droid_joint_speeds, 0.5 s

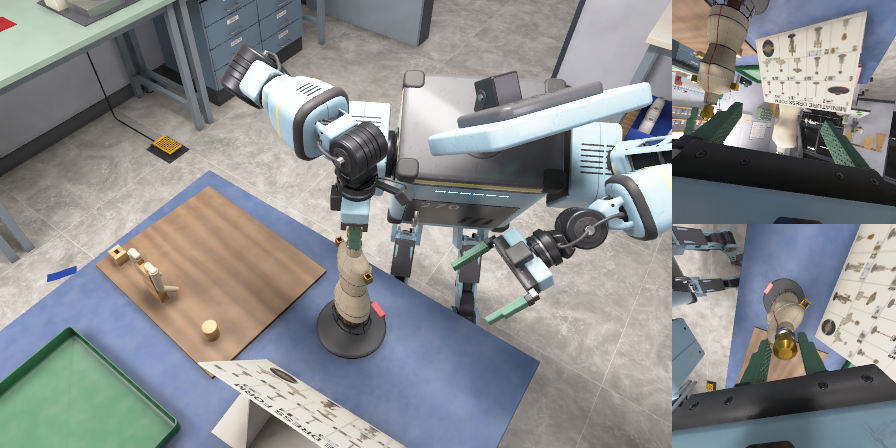R joints 14 136 47 114 140 -90 139, 363 -242 359, 0 0 -100, 100 2 0, 38. L joints -7 147 55 126 79 -9 53, 448 -19 333, 40 -79 -47, 89 45 -1, 110. Torso joints 389. Base. Camera 960 -208 1092, -64 -8 -76, -11 99 0

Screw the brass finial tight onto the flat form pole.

[-0.30, -0.15, 0.41, -0.01, -0.15, -0.20, -1.70, 0.65, 0.03, 0.00, -0.01, 0.00, 0.03, 0.01, -0.02, 0.00, -0.003, 0.000, 0.000, 0.000]
